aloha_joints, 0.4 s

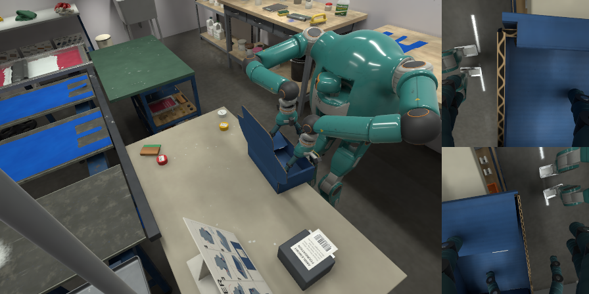R joints 90 31 -67 101 85 -95 -79, 396 15 85, -1 0 -100, -97 23 1, 126, tips 0 -76 145, 12 74 146, -12 74 147. L joints 97 58 -97 115 84 -63 -108, 412 135 10, 6 -4 -100, 99 -12 6, 126, tips 0 76 145, 12 -75 147, -12 -75 146. Torso joints 470. Base. Camera 979 591 817, -31 -65 -69, -86 50 -9
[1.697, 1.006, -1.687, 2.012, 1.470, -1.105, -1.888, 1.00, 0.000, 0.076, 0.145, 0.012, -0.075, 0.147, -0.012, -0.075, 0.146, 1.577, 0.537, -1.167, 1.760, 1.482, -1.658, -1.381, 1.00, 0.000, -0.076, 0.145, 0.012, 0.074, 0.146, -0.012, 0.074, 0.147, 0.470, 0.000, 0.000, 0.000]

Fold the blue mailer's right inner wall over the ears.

[1.677, 0.965, -1.695, 1.922, 1.575, -1.131, -1.987, 0.94, 0.000, 0.057, 0.151, 0.012, -0.075, 0.147, -0.012, -0.074, 0.146, 1.565, 0.463, -1.217, 1.573, 1.552, -1.727, -1.502, 1.00, 0.000, -0.073, 0.146, 0.012, 0.074, 0.146, -0.012, 0.074, 0.146, 0.469, 0.000, 0.000, 0.000]
